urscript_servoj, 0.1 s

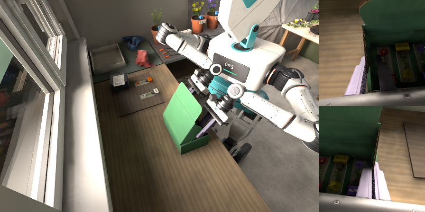R joints 122 11 -107 135 -105 99 144, 400 -98 123, 70 -26 -66, -38 -93 -3, 2. L joints 93 45 -82 131 -118 82 72, 470 96 122, 59 -20 -78, -29 -96 2, 20. Torso joints 209. Base. Camera 848 373 818, -38 -57 -73, -77 63 -10
servoj([2.1243, 0.1842, -1.8636, 2.3515, -1.8308, 1.7336, 2.5066]) # right
rq_move(250) # right
servoj([1.6273, 0.7799, -1.4344, 2.2938, -2.0539, 1.4252, 1.2490]) # left
rq_move(215) # left
set_torso([0.209])
set_base([0.000, 0.000, 0.0000])

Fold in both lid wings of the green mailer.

servoj([2.1245, 0.1788, -1.8650, 2.3498, -1.8301, 1.7369, 2.5096]) # right
rq_move(255) # right
servoj([1.6278, 0.7988, -1.4279, 2.3353, -2.0504, 1.4384, 1.2685]) # left
